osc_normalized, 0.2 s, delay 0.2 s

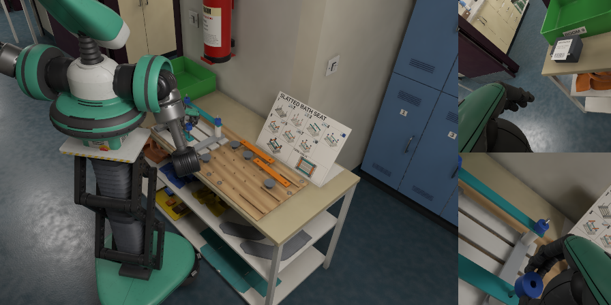R 331 -212 192, 2 3 -100, 79 -61 0, 26, tips 15 25 124, 25 65 126, 6 66 125, -11 43 57, -22 42 51. L 329 379 331, 0 0 -100, -100 -1 0, 96, tips 15 12 123, 21 -106 124, 4 -106 125, -13 -107 122, -28 -104 102. Base. Camera -1022 -634 1220, 75 13 -65, 18 -98 2

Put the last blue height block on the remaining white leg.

[-0.002, -0.001, -0.056, -0.004, 0.020, 0.000, 0.77, 0.000, 0.000, 0.000, 0.000, 0.000, 0.000, 0.000, 0.000, 0.000, 0.000, 0.000, 0.000, 0.000, 0.000, 0.000, 0.000, 0.000, 0.000, 0.000, 0.000, 0.000, -1.00, 0.000, 0.000, 0.000, 0.000, 0.000, 0.000, 0.000, 0.000, 0.000, 0.000, 0.000, 0.000, 0.000, 0.000, 0.000, 0.000, 0.000, 0.000]
